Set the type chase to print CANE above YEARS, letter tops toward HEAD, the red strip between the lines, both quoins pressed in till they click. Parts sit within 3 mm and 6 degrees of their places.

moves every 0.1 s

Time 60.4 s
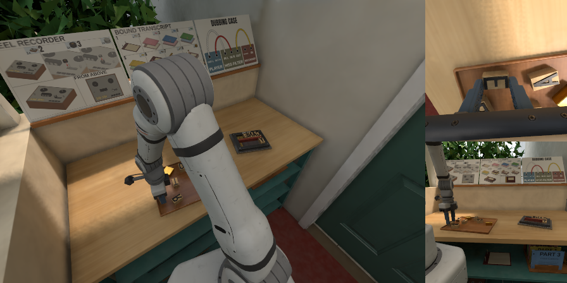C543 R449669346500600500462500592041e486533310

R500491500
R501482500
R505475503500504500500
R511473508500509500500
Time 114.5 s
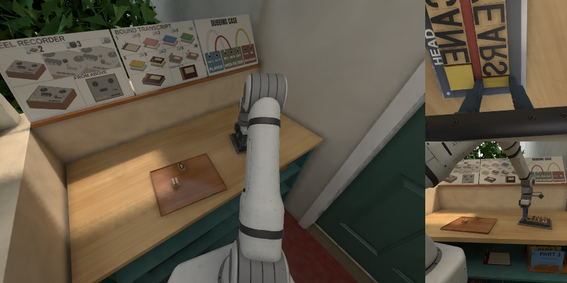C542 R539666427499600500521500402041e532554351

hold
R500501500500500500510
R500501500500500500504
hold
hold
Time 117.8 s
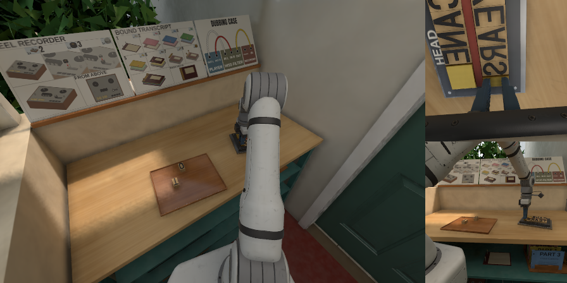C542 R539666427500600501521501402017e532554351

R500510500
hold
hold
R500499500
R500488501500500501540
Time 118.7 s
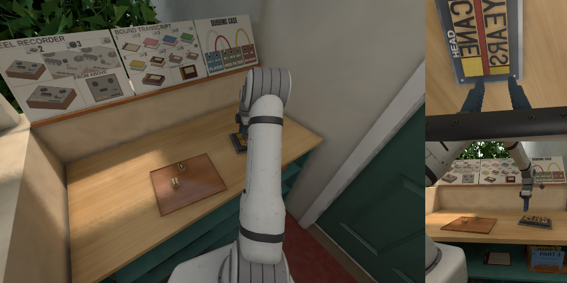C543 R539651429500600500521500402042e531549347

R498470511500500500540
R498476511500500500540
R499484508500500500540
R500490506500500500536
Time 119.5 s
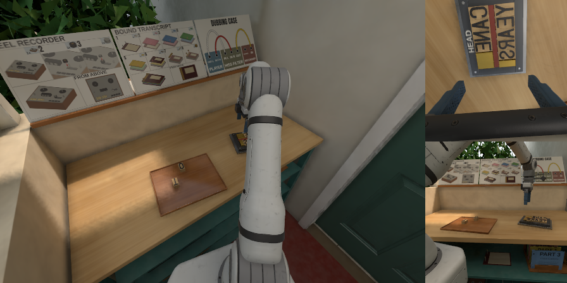C543 R539641433500600500521500402100e531549347

hold
hold
hold
hold
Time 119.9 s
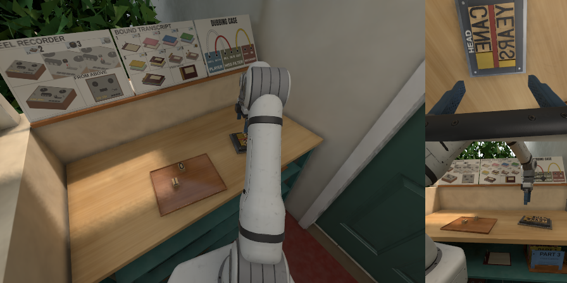C543 R539641433500600500521500402100e531549347

hold
hold
hold
hold
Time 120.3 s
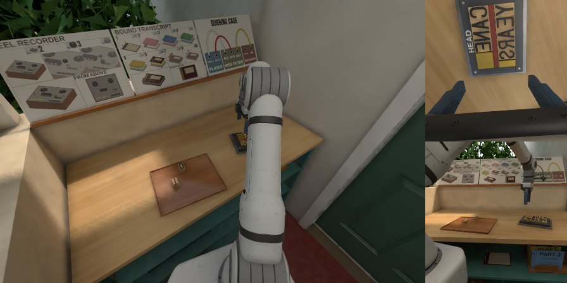C543 R539641433500600500521500402100e531549347

done
